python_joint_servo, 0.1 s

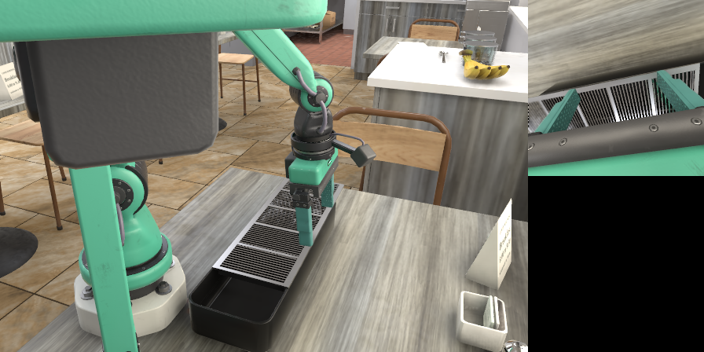R joints 8 0 136 38 37, 308 -46 860, 11 -2 -99, -71 -70 -7, 110. Camera -28 -612 1251, 35 83 -43, 92 -38 1
arm.servo_j([0.147, 0.008, 2.370, 0.656, 0.653])
arm.gripper.move(0.110)

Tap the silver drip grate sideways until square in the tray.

arm.servo_j([0.011, 0.114, 2.216, 0.846, 0.779])
